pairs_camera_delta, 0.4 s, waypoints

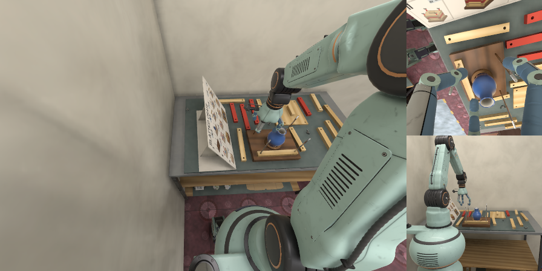R 264 -35 657, 3 53 85, 66 -65 38, 75, tips 0 -21 146, 50 29 147, -50 29 147. Base. Camera 737, 0 -54 -84

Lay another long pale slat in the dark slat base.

position x=-48 y=+28 z=+90 rotation rx=+0.1 ry=+18.1 rz=+31.1 thumb thumb_x=+0 thumb_y=+0 thumb_z=+1 index index_x=+0 index_y=+1 index_z=+0 middle middle_x=+0 middle_y=+0 middle_z=+0 | base forward=+0 left=+0 turn_left=+0.0
